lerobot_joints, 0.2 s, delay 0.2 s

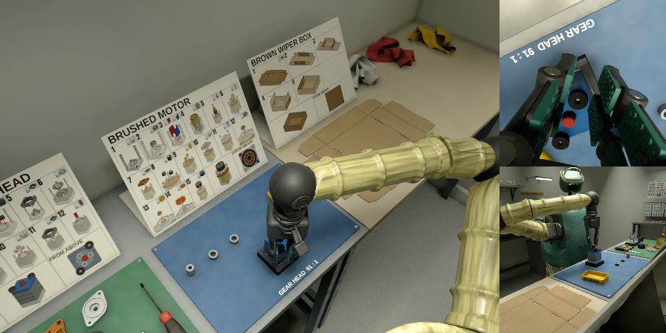R joints 114 47 95 131 -64 -96 -72, 488 -106 119, 1 0 -100, 39 92 1, 24. Torso joints 448. Camera 113 147 890, 61 -28 -74, -40 -92 1
{"j1.pos": 113.8, "j2.pos": 47.3, "j3.pos": 94.6, "j4.pos": 130.7, "j5.pos": -63.6, "j6.pos": -95.5, "j7.pos": -71.6, "grip.pos": 21, "t1.pos": 447.5}

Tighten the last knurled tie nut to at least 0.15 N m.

{"j1.pos": 108.1, "j2.pos": 48.5, "j3.pos": 100.8, "j4.pos": 131.0, "j5.pos": -65.0, "j6.pos": -99.7, "j7.pos": -118.6, "grip.pos": 21, "t1.pos": 447.9}
